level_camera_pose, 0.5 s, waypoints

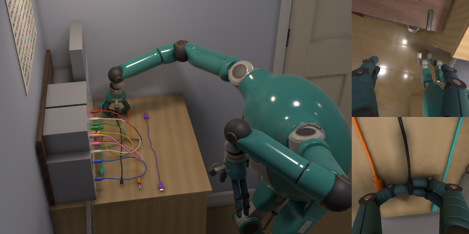R -288 1305 1851, -11 98 16, -98 -8 -19, 8, tips 0 -14 128, 12 12 129, -12 12 131. L 155 1044 1063, 0 100 0, -32 0 95, 126, tips 0 75 145, 12 -74 147, -12 -74 147. Base. Camera 1305, -1 58 81, 100 1 0
R428826713489598516402492481008t500500500i500500500m500500500 L539761516500600500468500595126t500500500i500500500m500500500 B500500500

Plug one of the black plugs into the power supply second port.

R428828713490598516402493481000t500521485i500483490m500481487
